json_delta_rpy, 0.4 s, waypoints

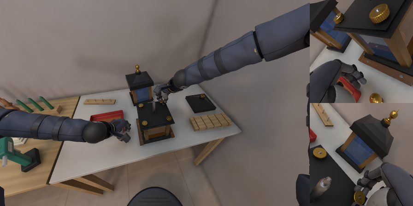R 560 -40 180, 0 0 -100, 87 50 0, 17, tips 15 30 124, 24 63 125, 6 63 125, -10 41 59, -22 41 54. L 411 161 77, 0 0 -100, -97 26 0, 40, tips 15 -19 124, 24 -74 125, 6 -74 125, -10 -40 66, -21 -39 60. Base. Head 0 45. Camera 132 0 590, 71 0 -70, 0 -100 0

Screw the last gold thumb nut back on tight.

{"right": {"position": {"x": 0.3, "y": 0.5, "z": 1.0}, "rotation": {"roll": 0.0, "pitch": 0.0, "yaw": -37.0}, "grip": 0.03, "thumb": {"thumb_x": 1.6, "thumb_y": 11.8, "thumb_z": -2.9}, "index": {"index_x": -1.1, "index_y": -7.2, "index_z": -2.0}, "middle": {"middle_x": 0.4, "middle_y": -5.0, "middle_z": -1.9}, "ring": {"ring_x": 0.0, "ring_y": 0.8, "ring_z": -2.2}, "little": {"little_x": 0.3, "little_y": 0.8, "little_z": -3.2}}, "left": {"position": {"x": -0.4, "y": 0.0, "z": -0.3}, "thumb": {"thumb_x": 0.2, "thumb_y": -0.3, "thumb_z": 0.0}, "ring": {"ring_x": -0.1, "ring_y": -0.2, "ring_z": -0.1}, "little": {"little_x": 0.3, "little_y": 0.1, "little_z": 0.0}}, "head": {"pan": 0.0, "tilt": 0.1}}
